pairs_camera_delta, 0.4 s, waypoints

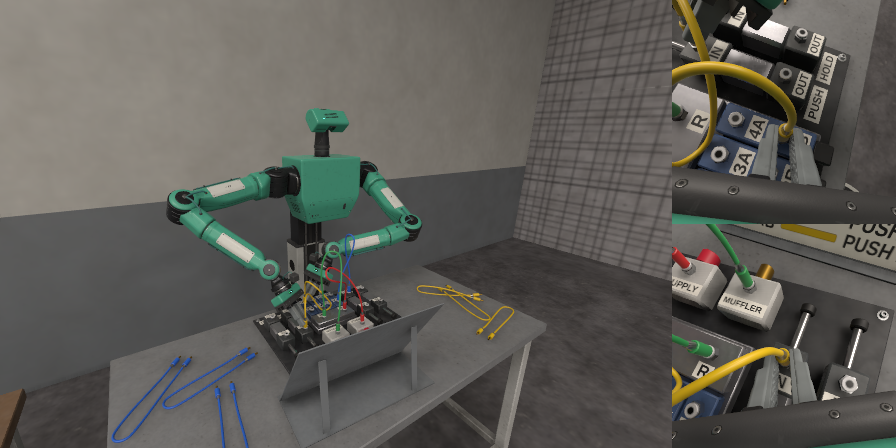R -112 331 1074, 55 83 -4, -45 26 -86, 12. L -114 285 1229, -46 86 -21, -70 -21 68, 13. Base. Camera 706, 1 -96 -29

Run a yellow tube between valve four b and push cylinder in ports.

R: position x=-1 y=-2 z=+0 grip=+16 | L: position x=+0 y=-2 z=-1 rotation rx=-0.3 ry=+0.0 rz=+0.0 grip=+15 | base forward=+0 left=+0 turn_left=+0.0
